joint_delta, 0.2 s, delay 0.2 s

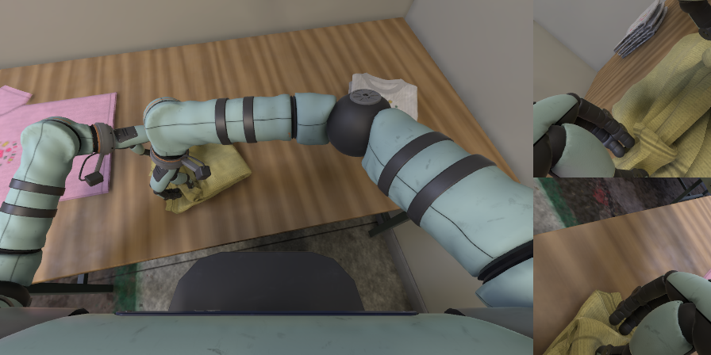R joints 81 -1 -77 74 103 -78 -7, 328 191 45, 13 -23 -97, -44 86 -26, 21, tips 13 23 105, 18 56 105, 4 56 105. L joints 8 39 2 108 102 -78 -26, 436 256 45, 17 -25 -95, -50 81 -30, 22, tips 12 -22 104, 17 -57 105, 4 -57 105. Torso joints 248. Base. Head 0 58. Camera 121 2 551, 42 0 -91, 0 -100 0

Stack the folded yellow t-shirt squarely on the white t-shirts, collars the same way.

R493500504508485519511509t500495500i500504500m500505500 L500507505507499481521507t500504500i500496500m500497500 B500500500
